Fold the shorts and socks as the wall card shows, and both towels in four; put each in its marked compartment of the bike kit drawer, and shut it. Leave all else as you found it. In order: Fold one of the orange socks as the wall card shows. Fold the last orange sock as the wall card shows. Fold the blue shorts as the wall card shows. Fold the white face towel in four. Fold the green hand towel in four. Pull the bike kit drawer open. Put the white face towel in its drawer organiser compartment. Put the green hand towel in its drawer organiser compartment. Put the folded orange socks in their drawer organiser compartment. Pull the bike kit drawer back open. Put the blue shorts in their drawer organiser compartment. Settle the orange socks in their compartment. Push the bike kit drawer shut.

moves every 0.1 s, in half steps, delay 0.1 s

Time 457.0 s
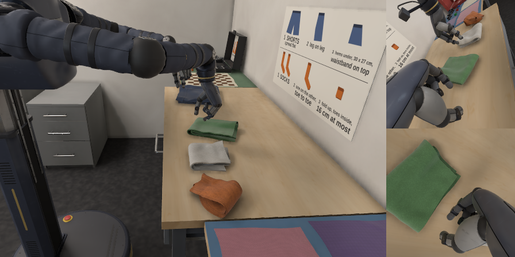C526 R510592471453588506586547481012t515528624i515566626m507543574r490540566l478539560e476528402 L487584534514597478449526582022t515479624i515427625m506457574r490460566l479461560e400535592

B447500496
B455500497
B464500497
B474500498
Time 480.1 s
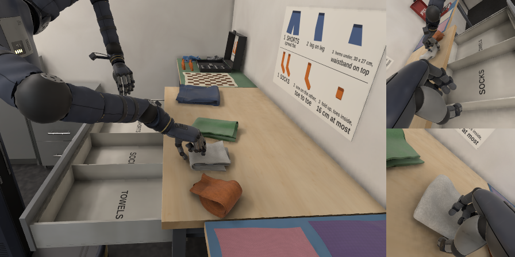C526 R508612434526597502596474506028t515517624i515577626m507543574r490540566l478539560e434542366 L425592525512597477454526585025t515474625i521433626m504433626r487433622l473430609e386480576

R502504498t501504501i500495500
R504504499t501505501
R506506499t500505500i500494500
R506506501t500506500i500494500
R504506499t500505500i500494500
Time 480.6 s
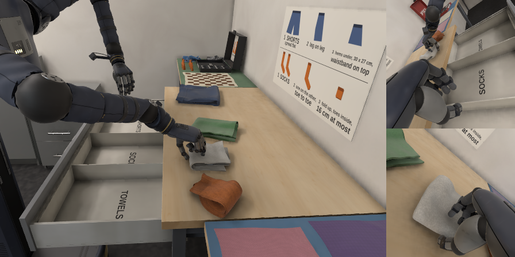C526 R508612434526597502596474506023t515520625i515573626m507543574r490540566l478539560e434542366 L425592525512597477454526585025t515474625i521433626m504433626r487433622l473430609e386480576

R506506499i500493500
Rt500505500i500493500
R504506501t500506500i501492500
R506506499i501491499e505492505
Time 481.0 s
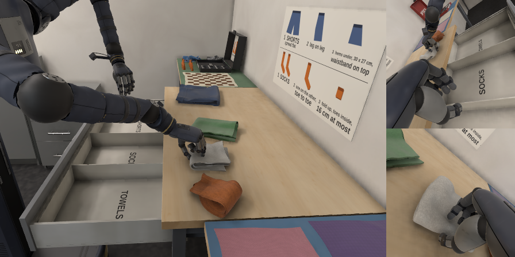C526 R509613434526597502596474506016t515525625i515567626m507543574r490540566l478539560e435542367 L425592525512597477454526585025t515474625i521433626m504433626r487433622l473430609e386480576

Rt500506499i501490499e505494505
R504506501t500506499i501491499
R504506501t499506499i500497499
R502506498t500505500
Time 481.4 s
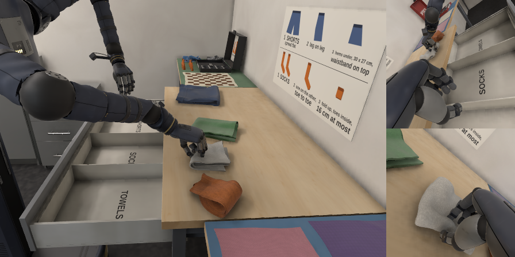C526 R511613434527596502596473506007t515530625i515561627m507543574r490540566l478539560e435541368 L425592525512597477454526585025t515474625i521433626m504433626r487433622l473430609e386480576

R502506498t500505500
Rt500506500
Rt500507500
Rt500508499
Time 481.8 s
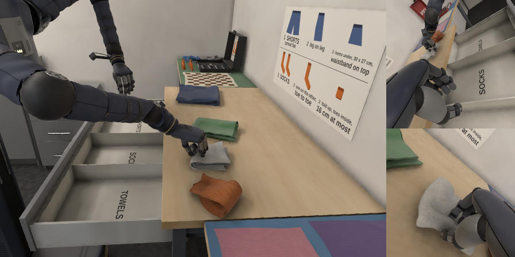C526 R511613434527596502596473506005t515533625i515562626m507544574r490540566l478539560e436541368 L425592525512597477454526585025t515474625i521433626m504433626r487433622l473430609e386480576

Rt501508497i501492498
Rt502519493i503480494m500500498r500500498l501500498
Rt504528487i506470487m500500497r500500497l501500497
R500506500t504530486i506469485m500500497
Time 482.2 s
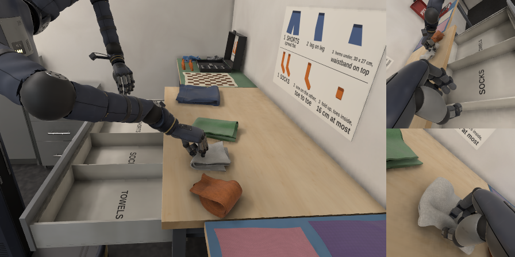C526 R511613434527596502596473506000t514537624i515561626m507544574r490540565l479539559e436541368 L425592525512597477454526585025t515474625i521433626m504433626r487433622l473430609e386480576

Rm500500497r500500497l501500497
Rm500500497r500500497
Rm500500497l501500498
R498504500m500500497r500501497l500500498
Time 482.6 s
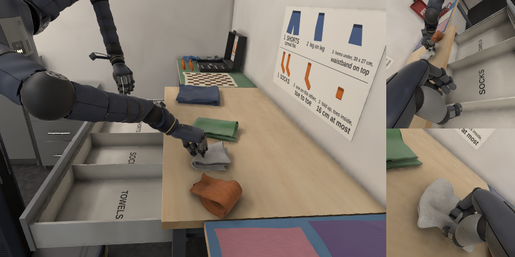C526 R511613434527596502596473506000t515538624i516558625m507544569r490540561l479539555e436541368 L425592525512597477454526585025t515474625i521433626m504433626r487433622l473430609e386480576

R498496500500500500500m500500497l500500498
R498484500499500496500m500500497r500501497l500500498
R496468499500500490500m500500497l500501498
R492456498500498488500m500500497r500501498
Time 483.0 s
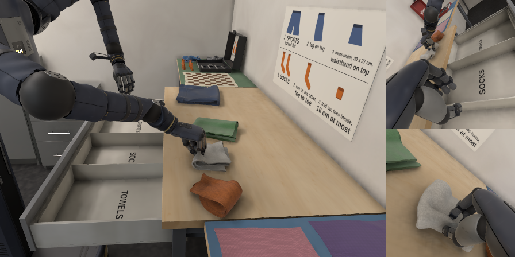C526 R511610434529596502596471506000t515538624i516558625m507544566r490541558l479539553e435541368 L425592525512597477454526585025t515474625i521433626m504433626r487433622l473430609e386480576

R490454498500498488500m500501498
R490456498500500488500r500501499l500501499
R486458497500500488500r500501499e494486480
R481458494500498488500l500501499e491482474
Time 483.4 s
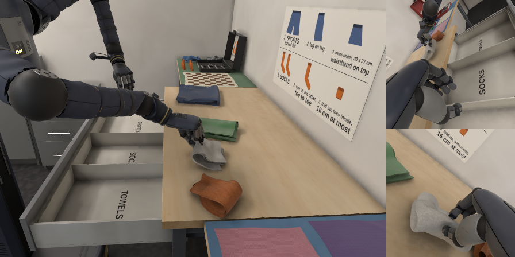C526 R509601434538593502592462506000t515539624i516558625m507545563r490542556l478541552e434539363 L425592525512597477454526585025t515474625i521433626m504433626r487433622l473430609e386480576

R473458490502496488500e486484467
R468458485502496490500
R464462484500498490500
R462468484500498490500
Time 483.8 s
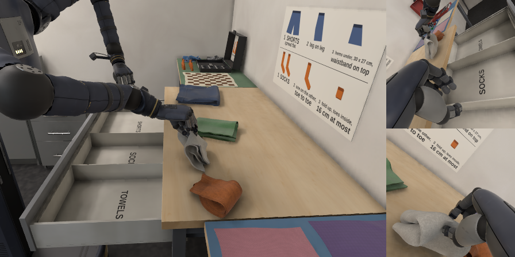C526 R504591432546589504589454508000t515539624i516558625m507545563r490543556l478541551e431536356 L425592525512597477454526585025t515474625i521433626m504433626r487433622l473430609e386480576

R462478484500498490500
R462486484500498490500
R462496486501498494500
R462500486501498496500e484496478
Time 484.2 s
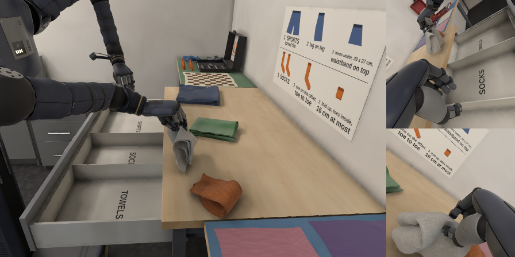C526 R495587428552585505585448509000t515539624i516559625m507545563r490543556l478541551e427536350 L425592525512597477454526585025t515474625i521433626m504433626r487433622l473430609e386480576

R462500486
R460500486500500498500
R458502485500500498500
R458502485
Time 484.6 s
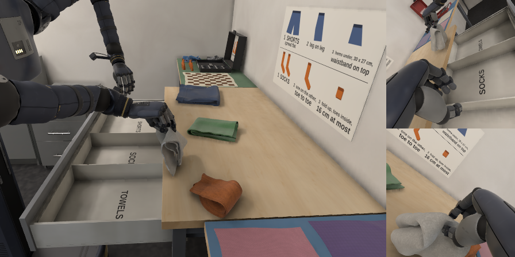C526 R487587425554584506584446509000t515539623i516559625m507545563r490543556l478541551e423536345 L425592525512597477454526585025t515474625i521433626m504433626r487433622l473430609e386480576

R456504485500500498500
R456502485
R454504484500500498500e481502484
R452506486e483500484
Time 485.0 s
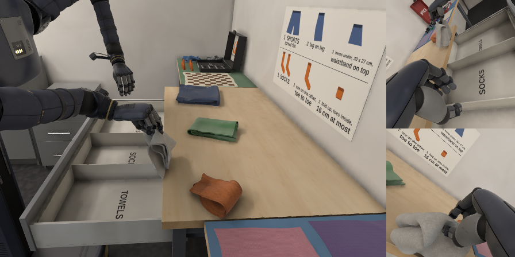C526 R476587422555583506583445509000t515540623i516559625m507545563r490543556l478541551e417537340 L425592525512597477454526585025t515474625i521433626m504433626r487433622l473430609e386480576

R454508486500500498500
R460506488
R468506489500500498500
R477504493
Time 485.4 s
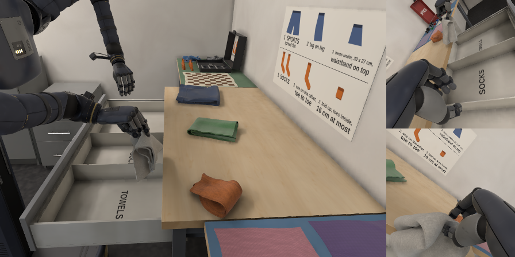C526 R468589419556583506582444509000t515540623i516559625m507545563r490543556l478541551e414538337 L425592525512597477454526585025t515474625i521433626m504433626r487433622l473430609e386480576

R488502498
hold
hold
hold
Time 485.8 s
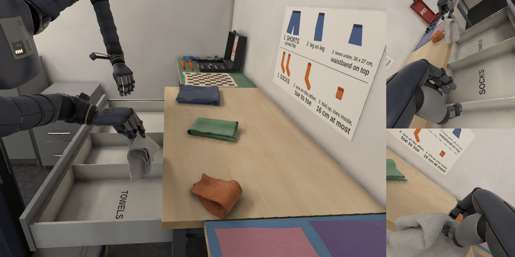C526 R466589418556582506582443509000t515540623i516559625m507545563r490543556l478541551e412538336 L425592525512597477454526585025t515474625i521433626m504433626r487433622l473430609e386480576

hold
hold
hold
hold
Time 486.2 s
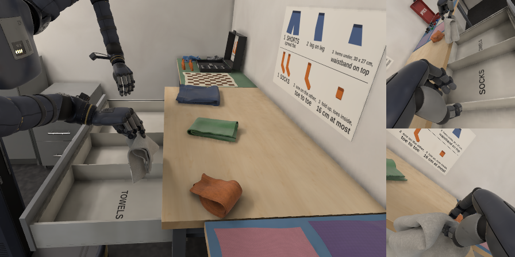C526 R466589418556582506582443509000t515540623i516559625m507545563r490543556l478541551e412538336 L425592525512597477454526585025t515474625i521433626m504433626r487433622l473430609e386480576

hold
hold
hold
hold
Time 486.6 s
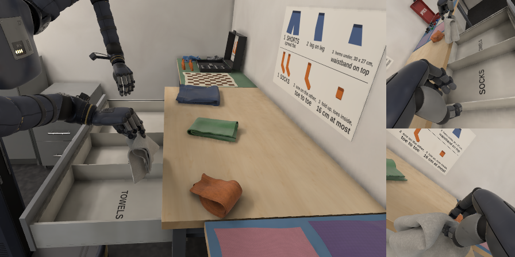C526 R466589418556582506582443509000t515540623i516559625m507545563r490543556l478541551e412538336 L425592525512597477454526585025t515474625i521433626m504433626r487433622l473430609e386480576

hold
hold
hold
hold
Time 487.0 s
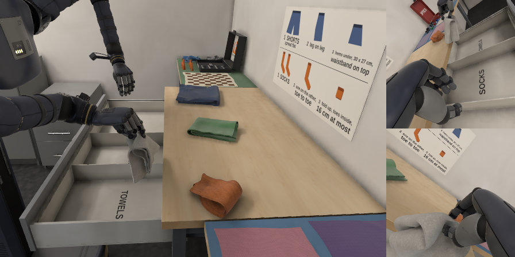C526 R466589418556582506582443509000t515540623i516559625m507545563r490543556l478541551e412538336 L425592525512597477454526585025t515474625i521433626m504433626r487433622l473430609e386480576

R500508500
R502520498498500498500
R506532499499500496500
R508540500501500496500
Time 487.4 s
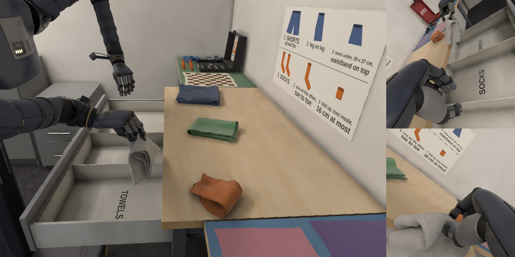C526 R466593418557582506581442509000t515540623i516559626m507545563r490543556l478541551e412541337 L425592525512597477454526585025t515474625i521433626m504433626r487433622l473430609e386480576

R508542500501500496500e506516511
R509542498501500496500e508514512
R511542498501500494500
R508544500
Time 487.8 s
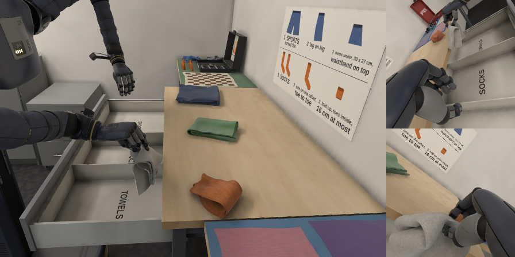C526 R468601418559580506580440508000t515540623i516559626m507545563r490543556l478541551e413543339 L425592525512597477454526585025t515474625i521433626m504433626r487433622l473430609e386480576

R511542498501500494500
R511542498501500494500
R511544498499500494500
R510542500499500494500e506522520
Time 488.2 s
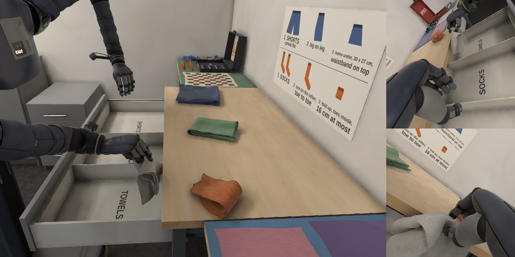C526 R471611418563578506577437508000t515540623i516559626m507545563r490543556l478541551e413549342 L425592525512597477454526585025t515474625i521433626m504433626r487433622l473430609e386480576

R506542499501500494500e504520519
R502540498501500494500e503520517
R489538496
R478534497
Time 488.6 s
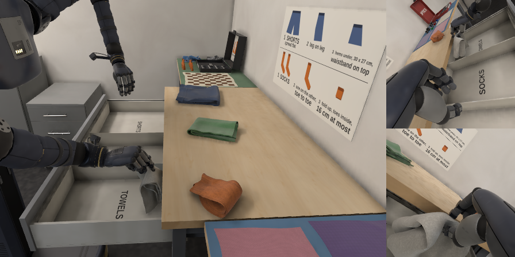C526 R472620418566575507574434508000t515540623i516559626m507545563r490543556l478541551e414554346 L425592525512597477454526585025t515474625i521433626m504433626r487433622l473430609e386480576

R470534496
R468532497
R468532497500500502500
R468530495499500504500
